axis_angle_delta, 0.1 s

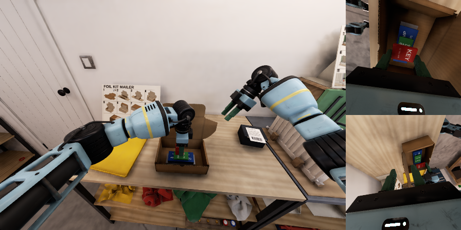R 632 -208 1086, -7 50 -86, -100 -2 7, 40. L 526 -1 957, 0 0 -100, 100 4 0, 59. Base. Head 5 35. Camera 161 6 1404, 82 7 -57, 9 -100 0

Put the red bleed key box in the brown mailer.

right position: 0.0 0.1 0.0; rotation: -0.68 -0.73 0.10 0.1
left position: 0.2 -0.7 -3.6; rotation: -0.15 -0.18 -0.97 1.3; gripper: 4.9
base: 0.0 0.0 0.0
